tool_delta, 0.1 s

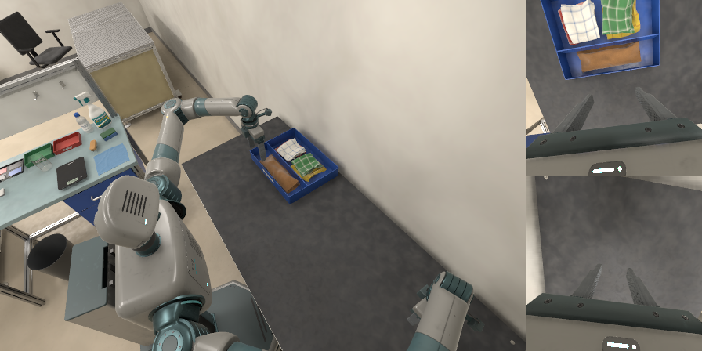R 369 1011 205, 0 100 0, -86 0 -51, 59. L -149 901 893, 1 100 1, 51 0 -86, 100. Base. Camera 1150, -10 77 63, 99 13 0

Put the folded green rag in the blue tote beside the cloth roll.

R500500500 L463505498500498500500
